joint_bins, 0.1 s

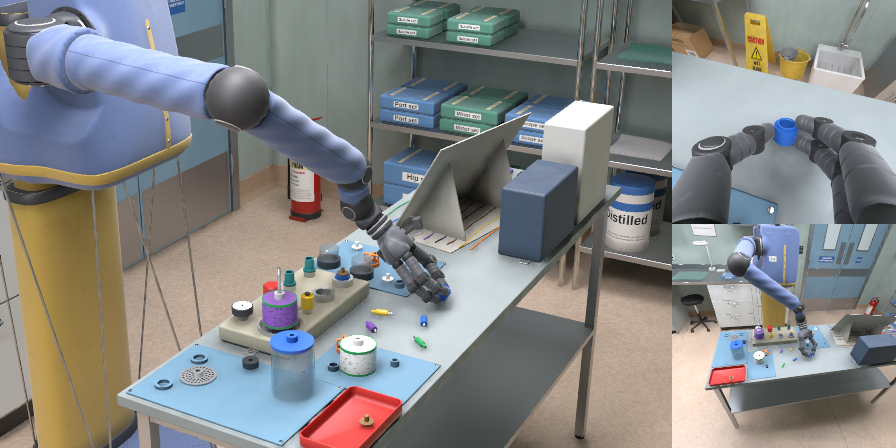R joints 91 9 -125 96 -38 -47 -115, 872 127 -2, 71 17 -68, 23 -97 0, 24, tips 0 -22 176, 15 24 178, -15 25 178. Torso joints 806. Base. Camera 1766 -1875 1052, -46 80 -38, 87 50 0

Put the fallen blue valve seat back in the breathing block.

128 128 127 129 130 126 127 15 128 128 128 128 128 128 128 128 128 128 128 128 128
